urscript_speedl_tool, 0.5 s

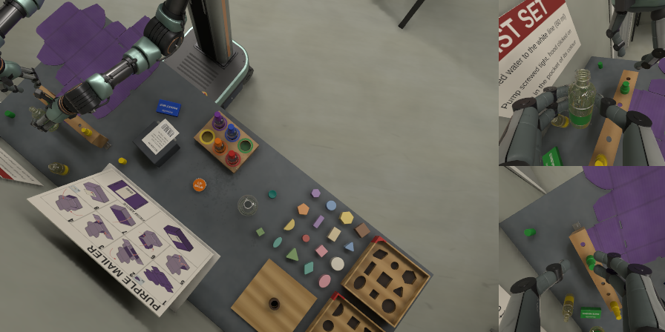R -740 1120 462, 0 100 1, 89 0 46, 34, tips 0 -26 145, 12 25 146, -12 25 147. L -650 1077 341, -81 58 -5, 20 35 92, 30, tips 0 23 145, 12 -24 146, -12 -24 146. Base. Camera 1303, 0 99 17, 100 0 0

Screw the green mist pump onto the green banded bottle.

speedl(in_tool([0.000, 0.000, 0.000, 0.00, 0.00, 0.00]), a=5) # right
rq_move(187) # right
set_thumb([0.000, 0.000, 0.000]) # right
set_index([0.000, 0.000, 0.000]) # right
set_middle([0.000, 0.000, 0.000]) # right
speedl(in_tool([-0.006, 0.000, 0.001, 0.00, 0.00, 0.00]), a=5) # left
rq_move(224) # left
set_thumb([0.000, 0.000, 0.000]) # left
set_index([0.000, 0.000, 0.000]) # left
set_middle([0.000, 0.000, 0.000]) # left
set_base([0.000, 0.000, 0.000])
